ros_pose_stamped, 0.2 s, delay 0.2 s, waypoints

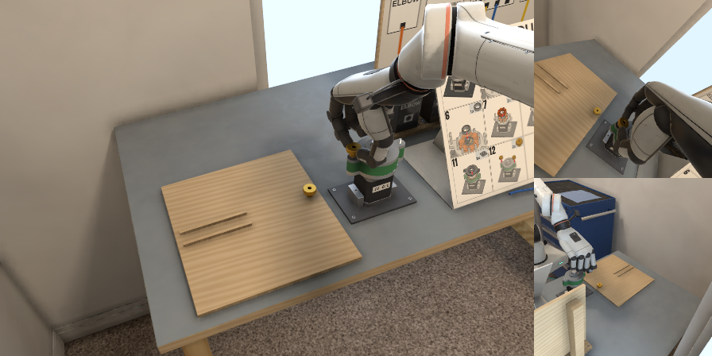R 566 -112 122, 0 0 -100, 100 -8 0, 6, tips 23 46 154, 26 86 155, 9 61 96, -14 57 86, -30 58 77. Camera 107 315 635, 65 -35 -67, -53 -85 -7
pose: {position: {x: 0.5658, y: -0.1118, z: 0.1219}, orientation: {x: -0.735, y: -0.679, z: -0.002, w: 0.000}}
gripper: {position: 0.0058}
thumb: {thumb_x: 0.0226, thumb_y: 0.0464, thumb_z: 0.1538}
index: {index_x: 0.0255, index_y: 0.0857, index_z: 0.1547}
middle: {middle_x: 0.0093, middle_y: 0.0613, middle_z: 0.0958}
ring: {ring_x: -0.0141, ring_y: 0.0575, ring_z: 0.0855}
little: {little_x: -0.0302, little_y: 0.0576, little_z: 0.0769}

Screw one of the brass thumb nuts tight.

pose: {position: {x: 0.5644, y: -0.1106, z: 0.1228}, orientation: {x: -0.851, y: -0.525, z: 0.000, w: -0.005}}
gripper: {position: 0.0000}
thumb: {thumb_x: 0.0260, thumb_y: 0.0542, thumb_z: 0.1511}
index: {index_x: 0.0264, index_y: 0.0800, index_z: 0.1531}
middle: {middle_x: 0.0093, middle_y: 0.0625, middle_z: 0.0902}
ring: {ring_x: -0.0140, ring_y: 0.0586, ring_z: 0.0802}
little: {little_x: -0.0306, little_y: 0.0590, little_z: 0.0728}
